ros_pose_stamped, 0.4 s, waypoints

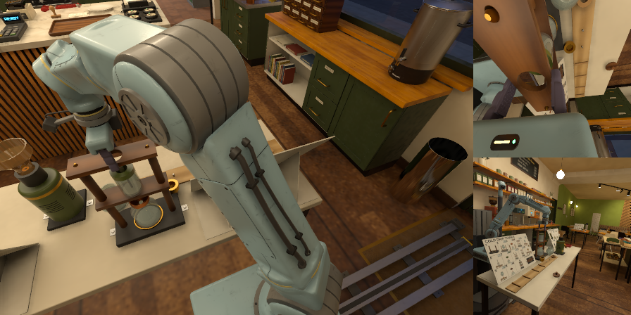R 485 283 305, -1 1 -100, 100 0 -1, 57. Base. Camera 13 155 696, 62 -26 -74, -38 -92 0
pose: {position: {x: 0.4849, y: 0.2834, z: 0.3050}, orientation: {x: -0.707, y: -0.707, z: 0.001, w: 0.007}}
gripper: {position: 0.0568}
base: {forward: 0.0000, left: 0.0000, turn_left: 0.000}

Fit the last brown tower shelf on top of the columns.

pose: {position: {x: 0.4851, y: 0.2843, z: 0.3050}, orientation: {x: -0.707, y: -0.708, z: 0.001, w: 0.006}}
gripper: {position: 0.0690}
